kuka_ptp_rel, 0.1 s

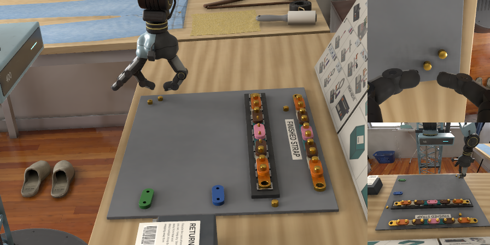R joints 8 46 43 127 -57 33 -93, 481 243 805, -7 1 -100, -99 13 7, 23, tips 0 -25 158, 30 122 159, 0 22 160, -30 123 159. Torso joints 496. Camera 714 -1305 1512, -10 88 -47, 99 6 -9

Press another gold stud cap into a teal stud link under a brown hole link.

PTP_REL {A1 -0.04, A2 0.03, A3 -0.06, A4 -0.01, A5 -0.03, A6 -0.04, A7 0.02}
GRIP(23.7)
